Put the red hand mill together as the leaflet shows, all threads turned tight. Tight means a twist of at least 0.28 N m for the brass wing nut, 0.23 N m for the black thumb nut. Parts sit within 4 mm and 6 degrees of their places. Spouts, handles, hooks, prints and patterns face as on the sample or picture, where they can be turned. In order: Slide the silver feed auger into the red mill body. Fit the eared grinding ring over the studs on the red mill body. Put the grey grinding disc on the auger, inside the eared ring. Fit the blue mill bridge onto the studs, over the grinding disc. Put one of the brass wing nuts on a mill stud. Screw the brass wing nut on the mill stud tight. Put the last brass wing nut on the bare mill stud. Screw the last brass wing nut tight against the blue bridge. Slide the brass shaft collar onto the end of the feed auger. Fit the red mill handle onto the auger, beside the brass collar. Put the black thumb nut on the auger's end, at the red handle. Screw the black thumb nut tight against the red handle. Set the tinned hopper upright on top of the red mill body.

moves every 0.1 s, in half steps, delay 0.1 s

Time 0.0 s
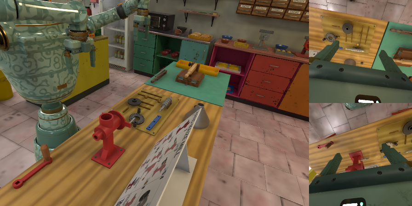C531 R428579435500600500550500587110e374520387 L485560531500600500548500587110e448529587

hold
B501499500
B503498501
R499500498 L499500498 B507496502
B510494502
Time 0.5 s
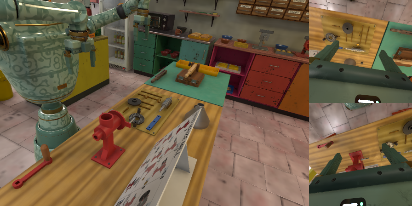C531 R428579434500600500549500587110e375520386 L486560530500600500548500588110e449529586

B514492502
B517491503
L500498500 B519489504
B521487504
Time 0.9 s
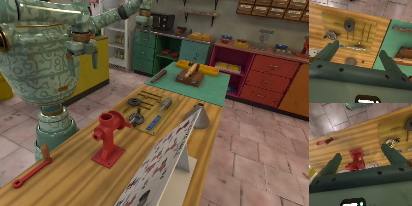C531 R433579428500600500549500587110e379520381 L489560525500600500548500588110e451529582

B523486505
B525486505
B526485505
B527484506
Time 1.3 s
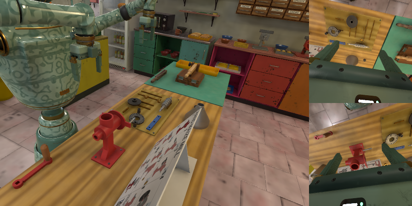C531 R441579418500600500547500588110e389520369 L496560515500600500546500589110e457529571

B527484506
B527484505
B527485505
B526485505
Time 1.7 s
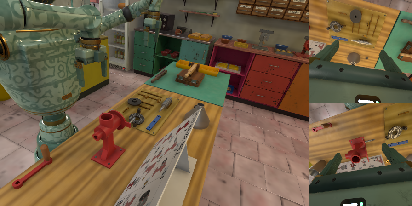C531 R449579408500600500546500589110e398520358 L503560506500600500545500589110e463529561

B524486505
B521487505
B519489504
B518490503
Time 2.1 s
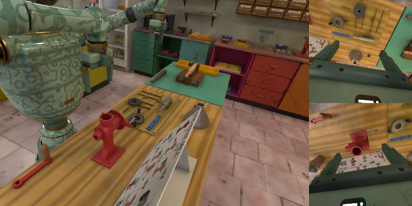C531 R456579399500600500544500590110e406520349 L508560498500600500543500590110e468529553

B515492503
B511493503
B508495502
hold
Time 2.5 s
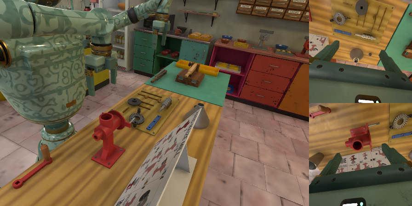C531 R460579395499600500544500590110e410521344 L512560494500600500543500590110e470529548

hold
hold
hold
hold
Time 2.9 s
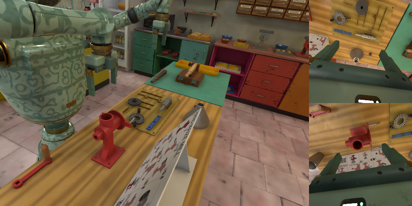C531 R460579395500600500544500590110e410520344 L512560494500600500543500590110e470529548

R494498487500504500500 L497514495497506499460
R486496471500508500500 L493532490496512498460
R476496451500514500500 L490556480493520497460
R465494432500520500500 L486578471491528497500
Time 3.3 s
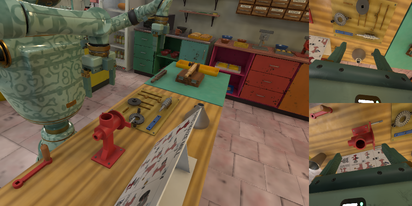C531 R457579389500600500549500587110e405521339 L510567492501600497551502586065e471534550

R462492420500524500500 L484592468490532495500
R460492416500524500500 L484596468488534493500
R460492416498524501500 L481598471488534493500
R460492416498524501500 L480598480488534493500
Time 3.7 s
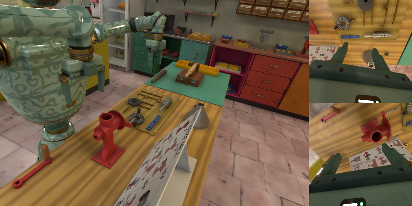C531 R449577371500600500564500577110e390522329 L507588485504599489571505571065e471546554

R460492416498526501500 L478600488490536492500
R459494415498526501500 L476602499493536493500
R461492418498524501500 L475598514496534493500
R465492425498522501500 L474594526497536492500
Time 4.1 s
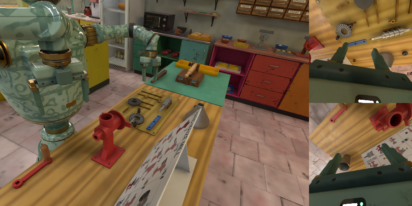C531 R440576353500600500578500563110e375525322 L502610485505598483587504549065e467555559

R473494444498516501500 L479586545500536493500
R483496463497510499500 L485578562503536493500
R494498483 L499564575503536493500
R498498497500502500500 L512552581504536495500
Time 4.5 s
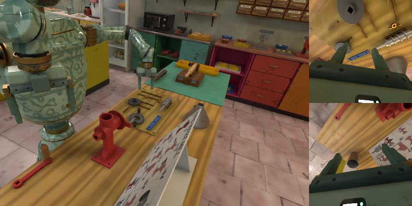C531 R436575344500600500583500556110e368527321 L499628497505598483597499523065e458558566

L532538579507536496500
R500500500 L551526572508536495500
L571520554509536496500
L584516534511536498500
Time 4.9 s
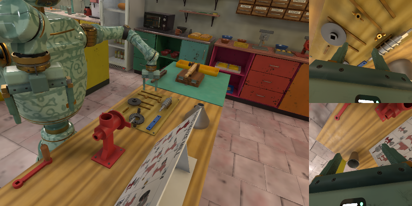C531 R436575344500600500583500556110e368527321 L510635513503599487600496496065e457559567

L590514513512534500500e564506449
L590514496513534498500e569504438
L588512485513534498500e570506428
L581512481512532500500
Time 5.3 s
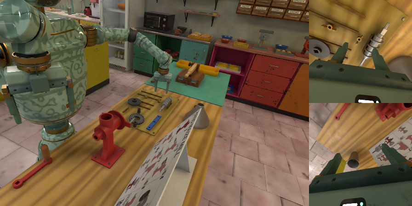C531 R436575344500600500583500556110e368527321 L529639514500600495595498470065e472561554

L561506484509524499500
L538504489507514500500
L519500492
L506498494502502499500
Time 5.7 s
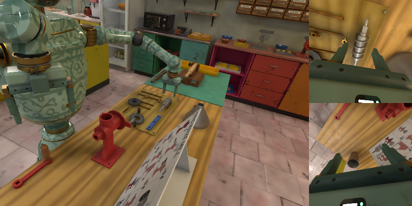C531 R436575344500600500583500556110e368527321 L539640512499600500591501458065e479563544

hold
hold
hold
hold
L499506503
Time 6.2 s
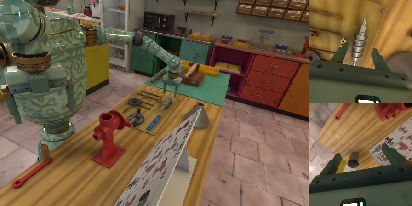C531 R436575344500600500583500556110e368527321 L539640511500600500591501458065e479563544

L499516503
L501528504499500498500
L499536506
L499538506
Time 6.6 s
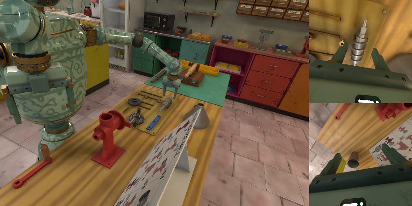C531 R436575344500600500583500556110e368527321 L539646512500600500591500458065e479565543

L499534503
L500528500
L500524500
L498518501
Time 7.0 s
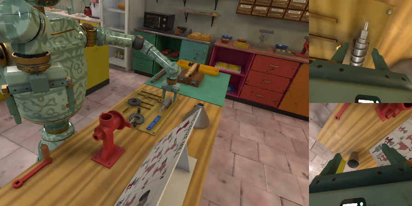C531 R436575344500600500583500556110e368527321 L539652512500600500591500458065e479568541

L498510501
L500504500
hold
hold
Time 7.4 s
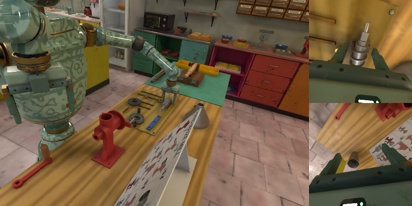C531 R436575344500600500583500556110e368527321 L539654512500600500591500458065e480569541

L500498500500500500460
L500498500500498500460
L499498498500500500460
L497498499500500500490
L498498501500500500490
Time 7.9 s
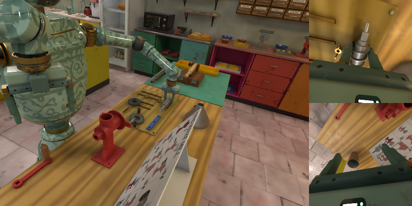C531 R436575344500600500583500556110e368527321 L539654512500600500591500458042e480569541

L498498501500500500490
hold
hold
L500498500
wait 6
L498486501
L498470501
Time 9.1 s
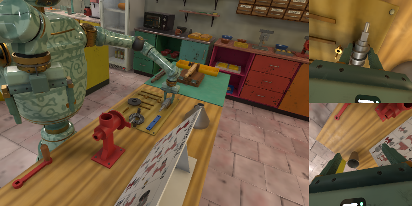C531 R436575344500600500583500556110e368527321 L539654512500600500591500458042e479569541

L499448498
L494430494
L484430479
L469440463e494470516
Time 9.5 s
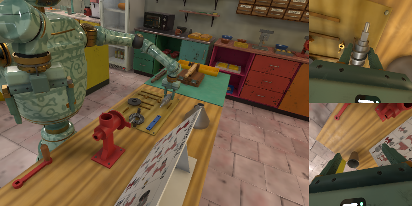C531 R436575344500600500583500556110e368527321 L538643512501600500591500458042e478564545

L453456442e497474509
L440464427e499482503
L434468417e504486495
L434470417498502501500e510488486
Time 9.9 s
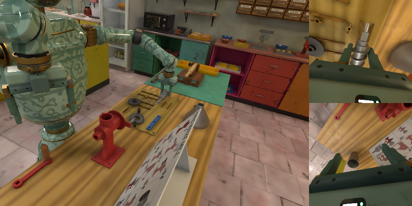C531 R436575344500600500583500556110e368527321 L528634498501600501591499458042e478559546

L434470417e515488479
L434470417e518486472
L434470417e520486465
L432472418e521486463
